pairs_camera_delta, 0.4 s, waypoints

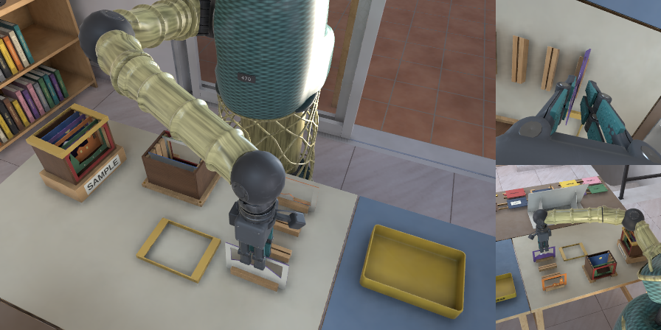R 16 178 788, 0 69 73, -39 67 -63, 21. Camera 804, 0 -69 -73

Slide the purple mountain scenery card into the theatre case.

position x=+0 y=+0 z=+0 rotation rx=-0.1 ry=+0.0 rz=+0.0 grip=-21
